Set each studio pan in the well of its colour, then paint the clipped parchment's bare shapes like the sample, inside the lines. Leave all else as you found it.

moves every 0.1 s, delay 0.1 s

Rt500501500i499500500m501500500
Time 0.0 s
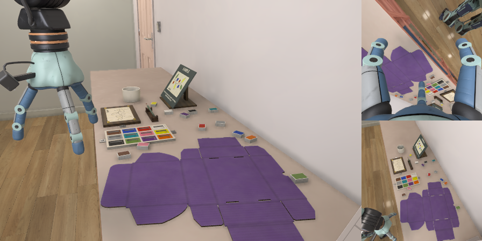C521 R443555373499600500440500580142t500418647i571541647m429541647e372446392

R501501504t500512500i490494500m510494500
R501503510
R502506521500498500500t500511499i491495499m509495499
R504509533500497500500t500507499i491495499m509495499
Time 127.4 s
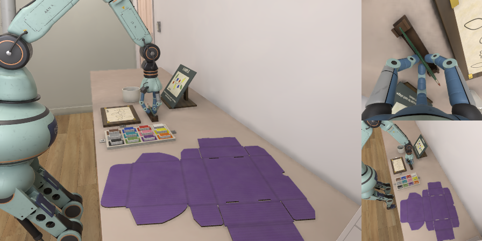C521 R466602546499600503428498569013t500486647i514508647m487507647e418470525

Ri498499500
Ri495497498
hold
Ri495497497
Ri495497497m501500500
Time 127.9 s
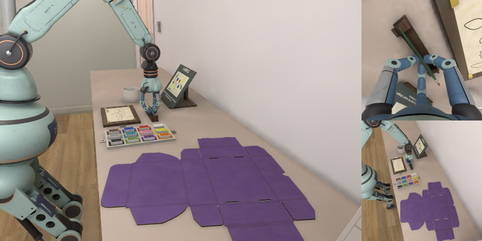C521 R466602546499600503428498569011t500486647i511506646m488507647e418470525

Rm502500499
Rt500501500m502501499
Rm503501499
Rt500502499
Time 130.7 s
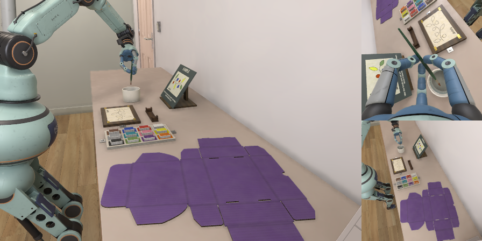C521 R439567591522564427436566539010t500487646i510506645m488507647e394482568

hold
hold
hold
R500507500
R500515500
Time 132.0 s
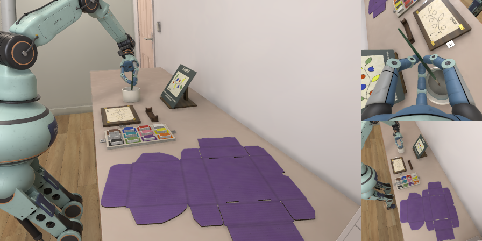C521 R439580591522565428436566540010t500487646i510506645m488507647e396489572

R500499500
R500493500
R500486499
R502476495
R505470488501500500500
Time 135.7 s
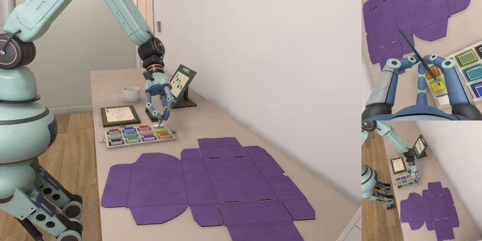C521 R483583474519578440433555550010t500487646i510506645m488507647e418466508

R501509502
R501509501
R502505501
R509502503
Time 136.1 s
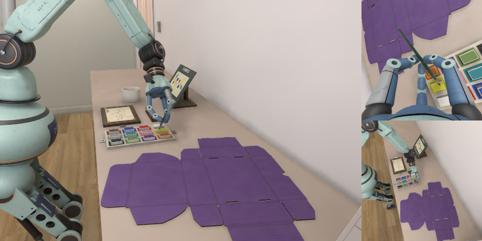C521 R484586474519578440433555550010t500487646i510506645m488507647e420468509

R514500505
R504500501
R491500497
R497499499
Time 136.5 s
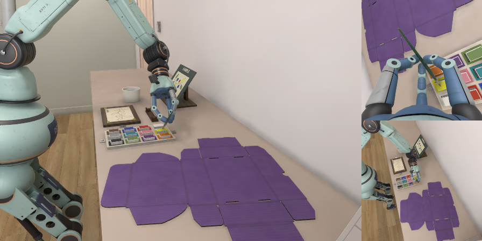C521 R486587475519578440433555550010t500487646i510506645m488507647e421469509

R509500503
R503501501
R491500497
R497499499
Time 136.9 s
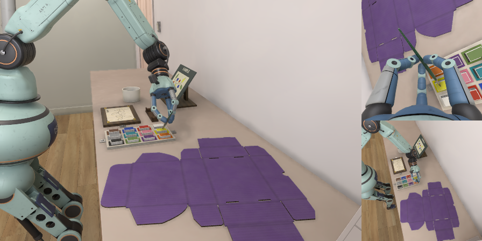C521 R486587475519578440433555550010t500487646i510506645m488507647e421468509

R510499503
R511496505
R501491506
R485488512
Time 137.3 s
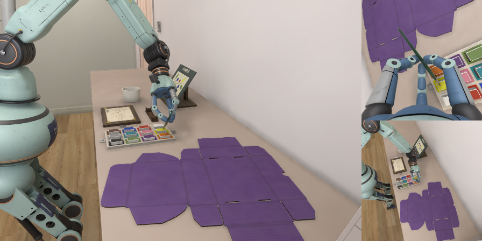C521 R488585476519578440433555550010t500487646i510506645m488507647e421468509

R474488520
R467491527
R463494531
R461497531
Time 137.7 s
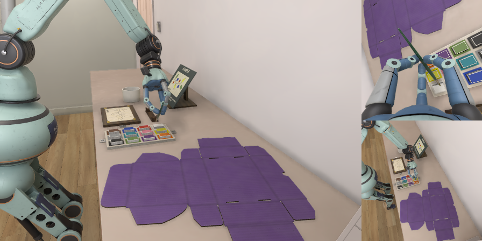C521 R476581486519578440433555550010t500487646i510506645m488507647e412461514

R461499531
R460500532
R461500532
R461501532
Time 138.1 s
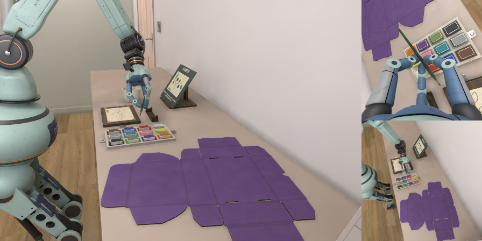C521 R459580499520577440434556550010t500487646i510506645m488507647e404456521

R461501532
R461502531
R461503531
R466505527
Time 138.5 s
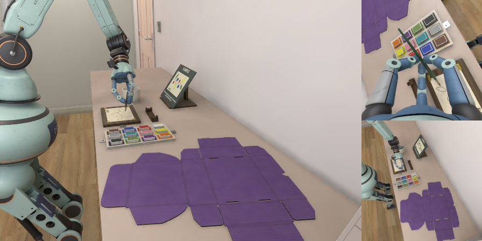C521 R442580513520577440434556550010t500487646i510506645m488507647e397454527

R472506524
R480507517
R487508511
R494508505
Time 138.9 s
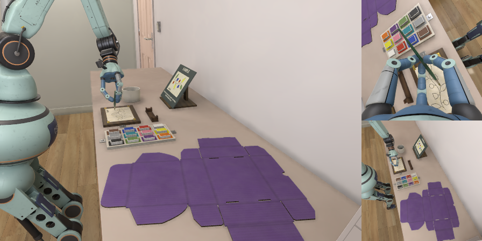C521 R431583522520577439434556550010t500487646i510506645m488507647e395455533

R499506501
R500503500
R500501500
hold
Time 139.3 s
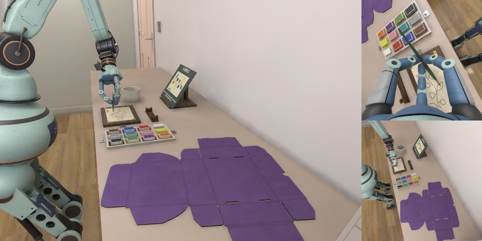C521 R430585522519577440433555550010t500487646i510506645m488507647e396456534

hold
hold
R501504500
R501507499
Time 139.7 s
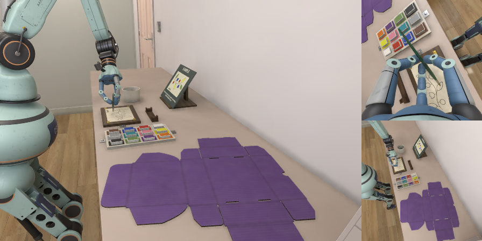C521 R430585522519577440433555550010t500487646i510506645m488507647e397457534

R501506499
R500504500
R500503499
R500503499
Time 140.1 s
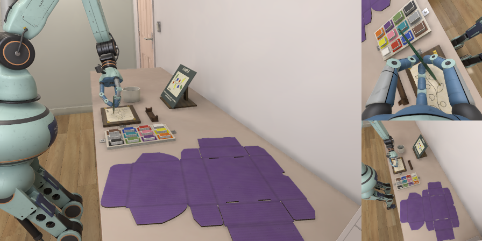C521 R431587522519577440433555550010t500487646i510506645m488507647e398458535

hold
hold
hold
hold
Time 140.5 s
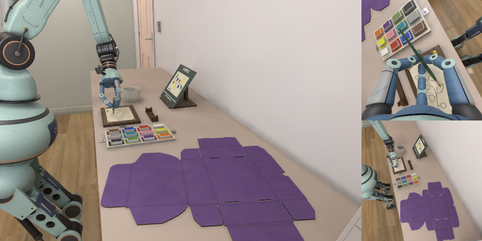C521 R431588522519577440433555550010t500487646i510506645m488507647e398458535

hold
R501500499
hold
R502500502
